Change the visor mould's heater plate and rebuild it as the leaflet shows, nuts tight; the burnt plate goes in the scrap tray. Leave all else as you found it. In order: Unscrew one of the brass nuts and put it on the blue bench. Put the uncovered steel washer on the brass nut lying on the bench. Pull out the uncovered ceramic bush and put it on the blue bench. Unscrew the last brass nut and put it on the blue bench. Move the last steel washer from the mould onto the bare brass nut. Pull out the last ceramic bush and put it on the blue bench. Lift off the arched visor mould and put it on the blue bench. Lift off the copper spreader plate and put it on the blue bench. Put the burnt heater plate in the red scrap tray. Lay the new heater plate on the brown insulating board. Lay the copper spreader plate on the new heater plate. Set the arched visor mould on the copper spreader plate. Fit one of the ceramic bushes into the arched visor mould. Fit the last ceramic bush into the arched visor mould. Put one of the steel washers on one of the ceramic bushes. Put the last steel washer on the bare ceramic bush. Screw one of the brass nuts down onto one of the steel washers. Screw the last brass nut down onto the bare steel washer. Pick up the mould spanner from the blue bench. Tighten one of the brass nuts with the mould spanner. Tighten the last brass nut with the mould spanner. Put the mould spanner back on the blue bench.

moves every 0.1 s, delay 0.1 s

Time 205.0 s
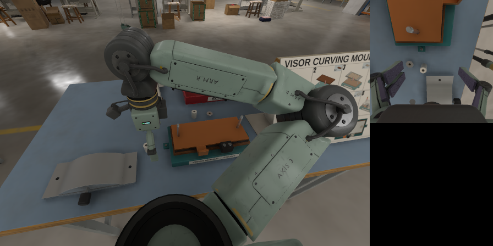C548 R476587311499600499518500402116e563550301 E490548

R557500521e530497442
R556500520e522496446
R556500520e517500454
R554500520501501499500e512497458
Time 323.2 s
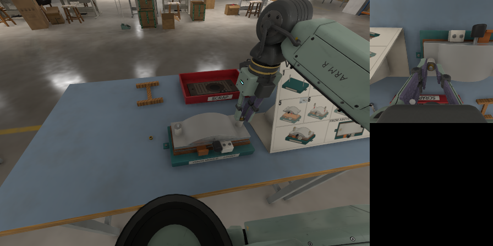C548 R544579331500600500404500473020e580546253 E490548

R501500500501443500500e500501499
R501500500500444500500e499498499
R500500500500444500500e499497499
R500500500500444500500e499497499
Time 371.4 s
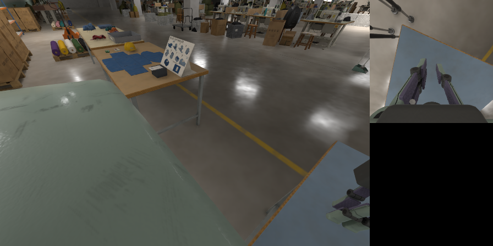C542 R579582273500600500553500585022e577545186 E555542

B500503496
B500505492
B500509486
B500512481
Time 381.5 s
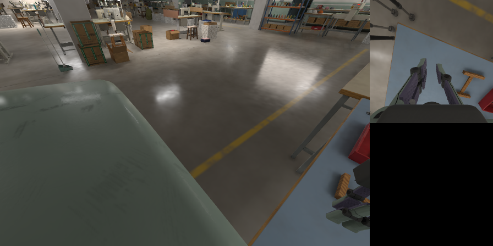C542 R579582273500600500553500585022e577545186 E555542

B500502499
B500503496
B500506491
B500509486
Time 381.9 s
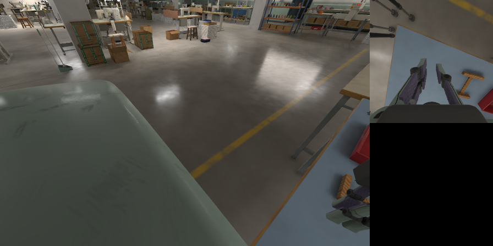C542 R579582273500600500553500585022e577545186 E555542

B500512481
B500515476
B501519470
B501522466
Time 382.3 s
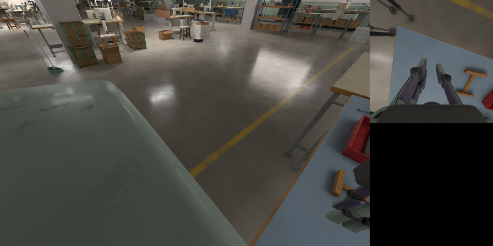C542 R579582273500600500553500585022e577545186 E555542

B501525461
B501527457
B501530453
B501533449
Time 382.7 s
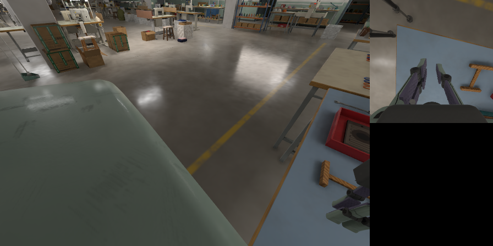C542 R579582273500600500553500585022e576545186 E555542

B502535445
B502537441
B502539437
B502541436
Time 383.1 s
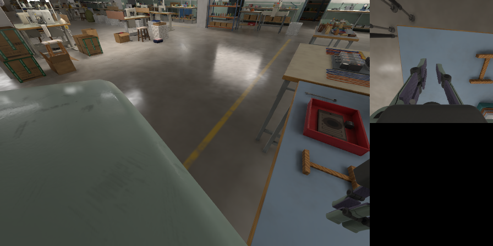C542 R579582273500600500553500585022e577545186 E555542

B503542434
B503545430
B503545429
B503546427
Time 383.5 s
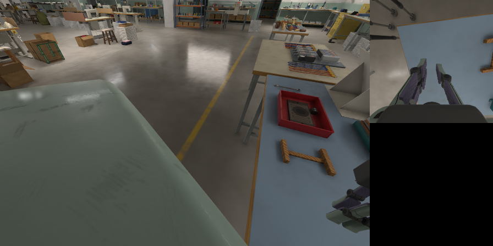C542 R579582273500600500553500585022e577545186 E555542

B503547425
B503548424
B503548425
B504549423
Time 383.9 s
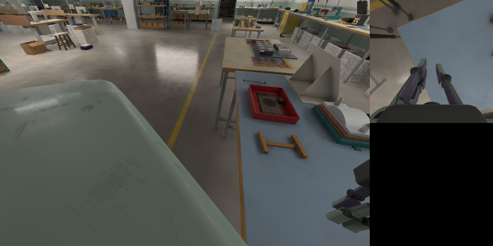C542 R579582273500600500553500585022e577545186 E555542

B504549423
B504547425
B503547425
B503546427
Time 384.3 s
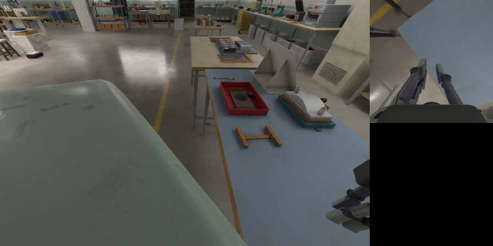C542 R579582273500600500553500585022e577545186 E555542

B503546428
B503544431
B503543432
B502541435
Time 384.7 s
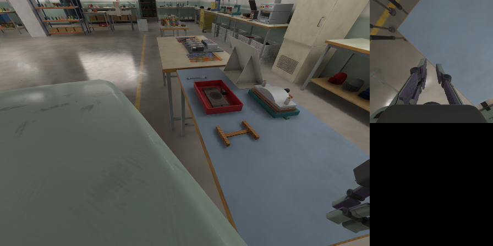C542 R579582273500600500553500585022e575545185 E555542

B502539439
B502537441
B502535445
B501532449
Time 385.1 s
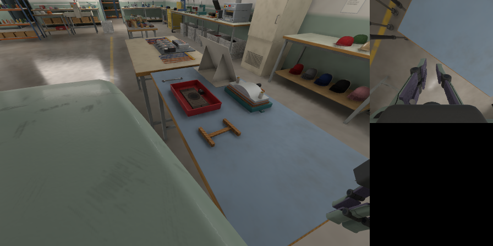C542 R580582273500600500553500585022e577545186 E555542

B501530452
B501527457
B501525461
B501522465
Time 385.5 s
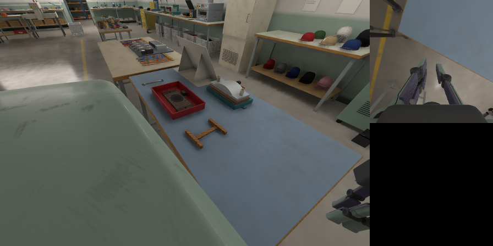C542 R579582273500600500553500585022e577545186 E555542

B501519470
B500516475
B500513480
B500509485
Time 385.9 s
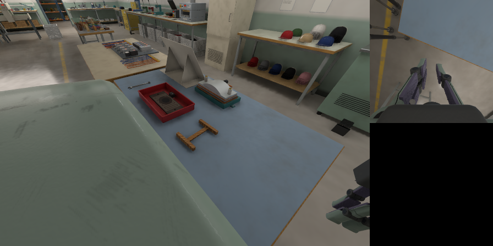C542 R579582273500600500553500585022e577545186 E555542

B500506490
hold
B500502499
B500503500
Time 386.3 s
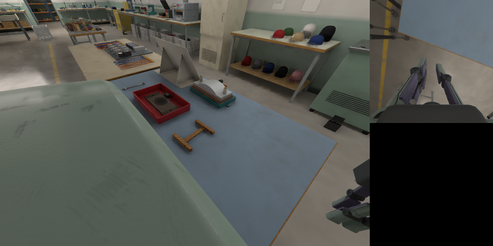C542 R579582273500600500553500585022e577545186 E555542

B501506500
B501509500
B501512500
B500515500
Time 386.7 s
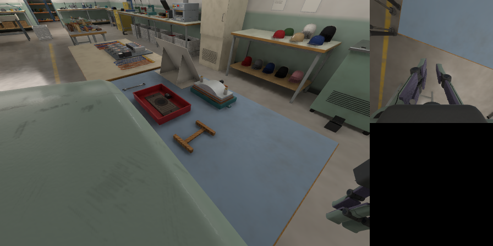C542 R579582273500600500553500585022e577545187 E555542

B500517500
B501520499
B502522499
B502524500
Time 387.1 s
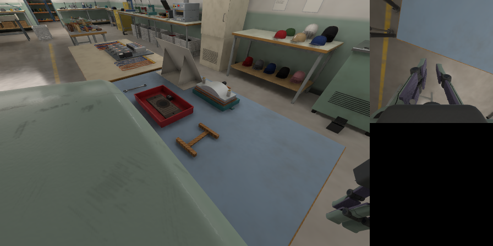C542 R579582273500600500553500585022e577545186 E555542

B501527500
B501529500
B501532499
B502533499
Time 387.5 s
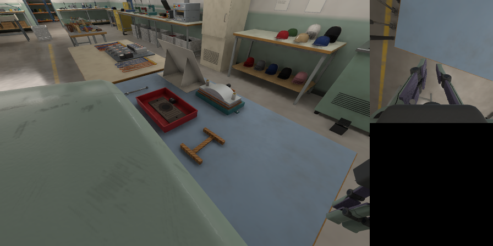C542 R579582273500600500553500585022e577545186 E555542

B502536499
B502537500
B502539500
B502541500
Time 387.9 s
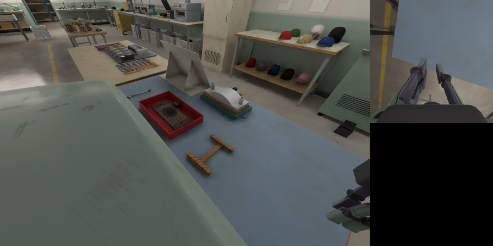C542 R579582273500600500553500585022e576545188 E555542

B502543499
B502544499
B503544499
B503545500
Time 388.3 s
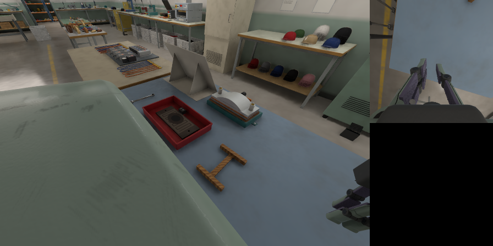C542 R579582273500600500553500585022e577545186 E555542

B502546500
B502547500
B502548499
B503549499
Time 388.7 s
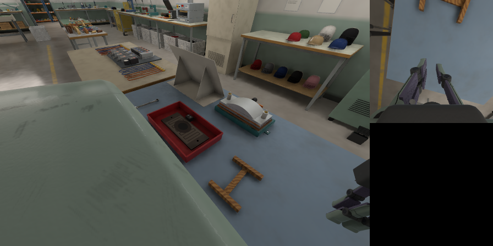C542 R579582273500600500553500585022e577545186 E555542

B503550499
B503548500
B502548500
B502548499
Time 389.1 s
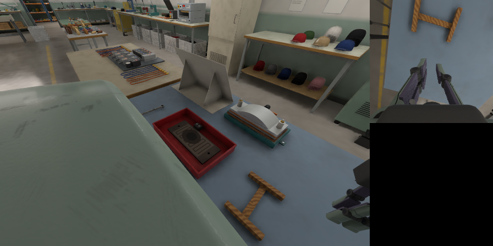C542 R579582273500600500553500585022e577545186 E555542

B502548499
B503548499
B503546500
B503546500
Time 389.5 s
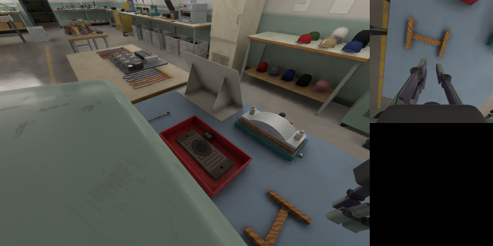C542 R579582273500600500553500585022e576545188 E555542

B502545500
B502544499
B502544499
B502541499
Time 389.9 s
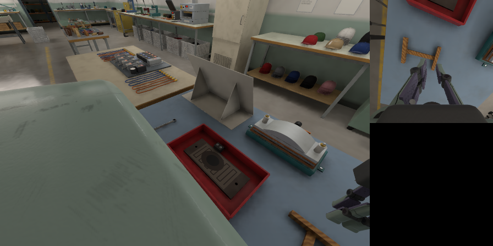C542 R579582273500600500553500585022e577545186 E555542

B502540500
B502538500
B502536500
B502534499
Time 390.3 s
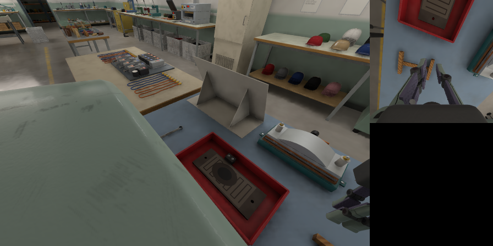C542 R579582273500600500553500585022e576545188 E555542

B502532499
B501530499
B501527500
B501525500
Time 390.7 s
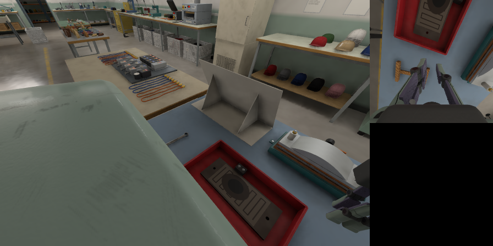C542 R579582273500600500553500585022e577545186 E555542

B501522500
B501521500
B501518500
B501515500
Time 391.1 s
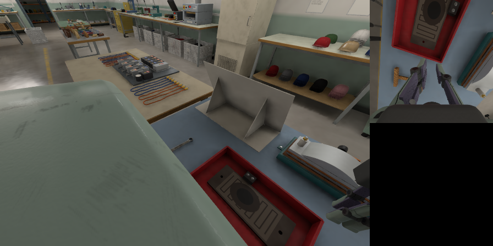C542 R579582273500600500553500585022e576545187 E555542

B501513499
B501510500
B500507500
B500504500
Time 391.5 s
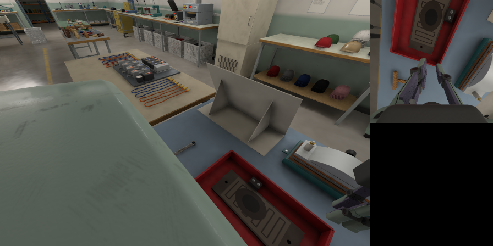C542 R579582273500600500553500585022e577545186 E555542

hold
hold
hold
E488503
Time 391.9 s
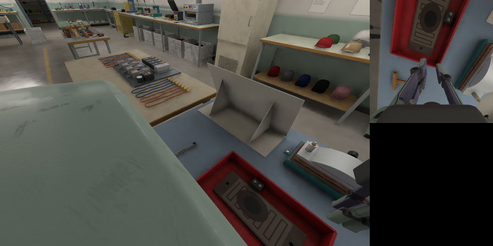C542 R579582273500600500553500585022e577545186 E555542

E461508
E428514
E402519
E395520
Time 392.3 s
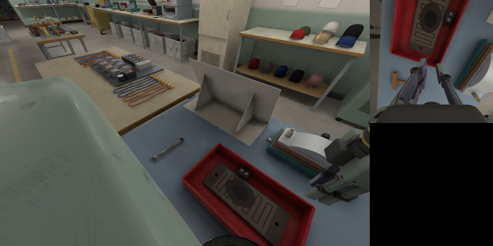C543 R574581282500600500543500590022e581544196 E548543

E409517
E441511
hold
hold
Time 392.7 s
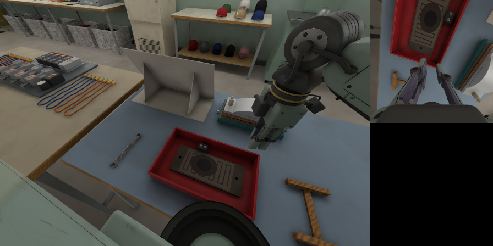C548 R547580309500600500504500600022e588543232 E525548

hold
hold
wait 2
R492500501500498500506
R482500503500494500500
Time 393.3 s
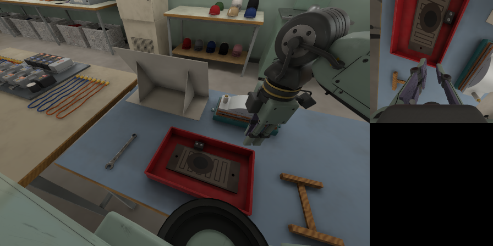C548 R545580310500600500502500600022e588543234 E524548

R466500505500489500500
R453500507500485500500
R446500508500483500500
R443500509500482500500e492487550
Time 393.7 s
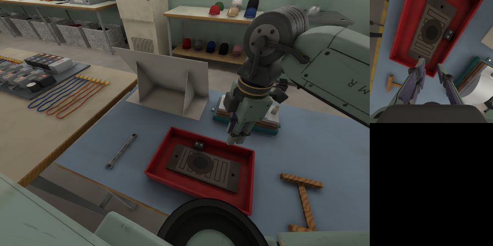C548 R530580312501600500485500599028e587539242 E524548

R443500509500482501500e493499562
R442500509500481501500e489502567
R442500509500481501500e483505571
R442500509500482501500e475502569
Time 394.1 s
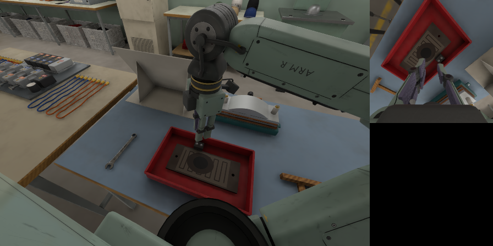C548 R506579315501600500460501592028e583536266 E524548

R442500509500482501500e470507570
R443500509500482501500e463502562
R442500509500481501500e458499555
R443500509501482501500e454505554
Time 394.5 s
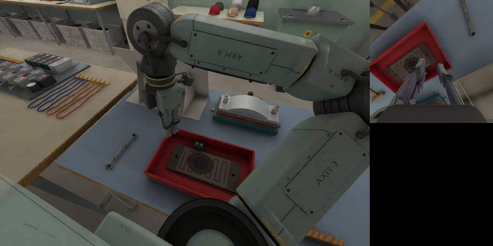C548 R483580319501600499438501578028e570537294 E524548

R442500509501481501500e450508552
R442502509500482501500e448504542
R443507509500482501500e448500533
R445514509501483501500e450503528
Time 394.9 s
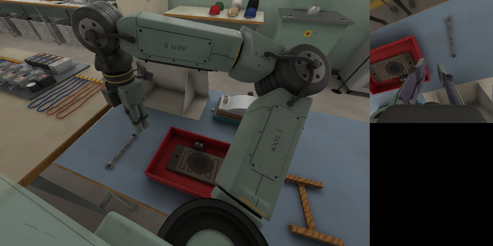C548 R462580322501600499422501562028e550538314 E524548

R452527508501484501500
R460538507501487501500
R473547505500491501500
R483550504500495501500
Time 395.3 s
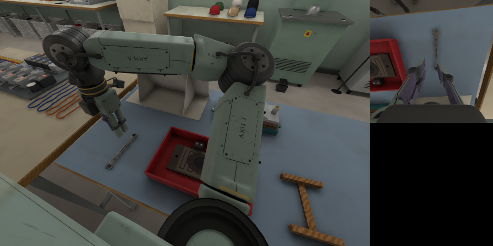C548 R440592325501600500409501542028e531541325 E524548

R493541502501498501500
R499527501501499501500e501514505
R501514500
hold
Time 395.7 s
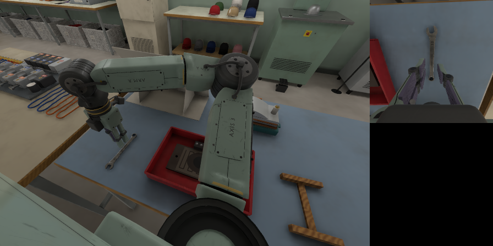C548 R437607326500600500408500538028e528547329 E524548

hold
hold
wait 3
R499506500500501500494
R498514499
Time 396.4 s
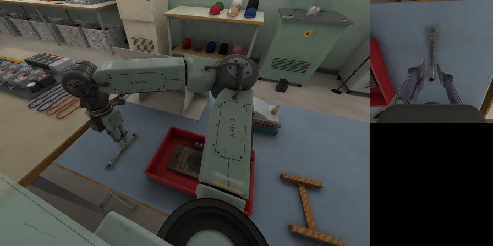C548 R438607326500600500408500539028e528549329 E524548

R498522499500501500500
R498525499500501500500
R499522499500501500500
R499516499
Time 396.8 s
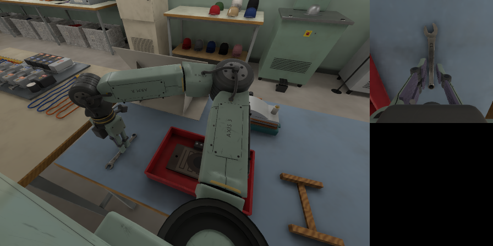C548 R437616326500600500408500540022e527551330 E524548

R500508500
R500503500
hold
R500500500500500500478
hold
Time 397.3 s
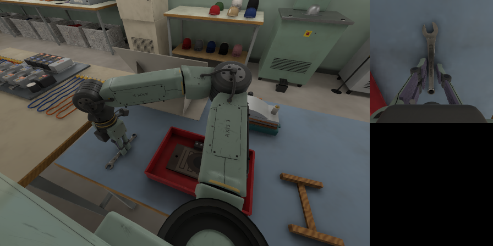C548 R437619325500600500409500541022e527553331 E524548

hold
hold
hold
hold
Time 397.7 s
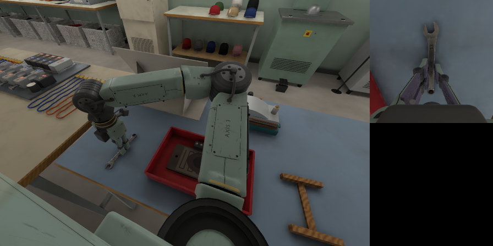C548 R437619325500600500409500541013e527553331 E524548

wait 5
R500500501
hold
hold
hold
R500498500
R500494500
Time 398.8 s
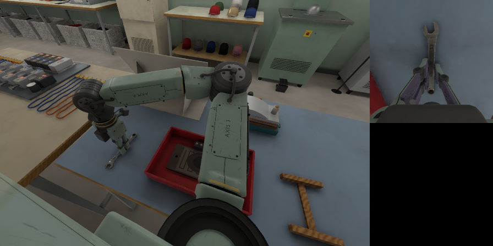C548 R437619326500600500409500541013e527553331 E524548

R501480500500499500500
R504465500500498500500
R511453501500493500500e511485492
R520449501500487500500e518488490
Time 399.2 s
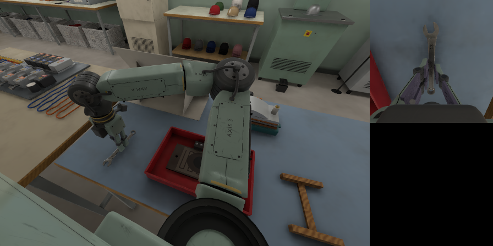C548 R437614326500600500408500540013e528550329 E524548

R533452503500480500500
R544461503500473499500
R551475503500468499500
R556485504500465499500e548514481
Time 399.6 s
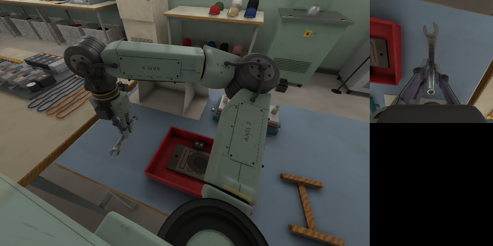C548 R447594326499600501402499520013e539547324 E524548

R560494505500463499500e551512474
R562498505500462499500e553503464
R560500504500462499500e551496456
R560500504500462499500e547495452
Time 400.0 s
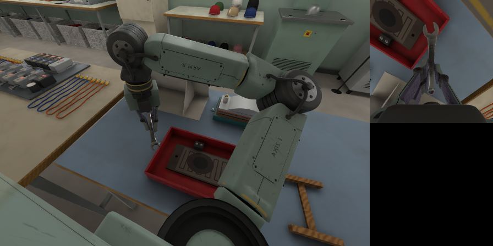C548 R473589328499600501407500464013e559551314 E524548

R560501504500462499500e542502453
R561501504500462500500e538502450
R560500504500462500500e533498447
R559499504500462499500e526493447
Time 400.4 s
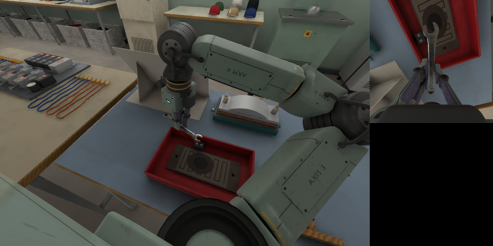C548 R497589330499600500438500422013e578551294 E524548

R559500504500462499500e522499451
R561500505500462499500e518501454
R560500504500462499500e514500457
R559500504501462499500e510499460
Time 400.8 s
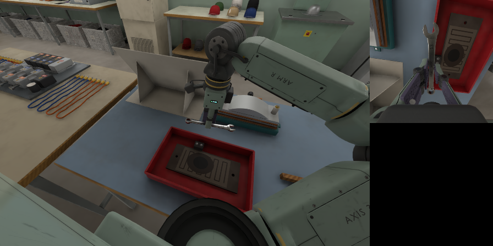C548 R519589332499600500480500402013e588551273 E524548

R560500504501461499500e506495461
R559500505500462499500e504496468
R559500505500462499500e502496473
R560500505501462499500e503503479
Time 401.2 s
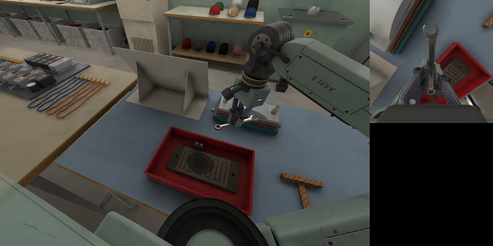C548 R546589333499600500538500408013e591550258 E524548

R559500504501463499500e502501482
R559500504500462499500e502503488
R559500504500462499500e499496490
R554501505500464499500e500500495
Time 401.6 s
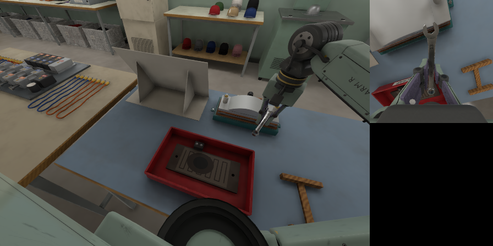C548 R568589335499600500576500435013e592551250 E524548

R545502504501471499500
R532505503501479499500
R516511502500489499500
R505515502500495499500
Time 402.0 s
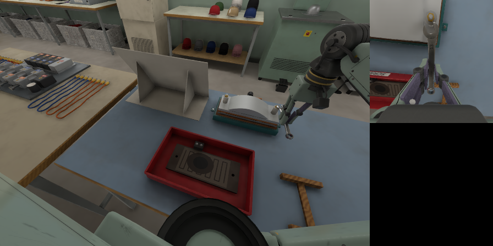C548 R590590336499600500597501477013e592553249 E524548

R499512501
hold
hold
hold
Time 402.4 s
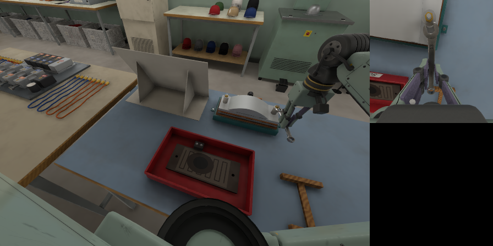C548 R591594337500600500598500481013e593555249 E524548

hold
R501500503
R501499506
R500499508
R500500508
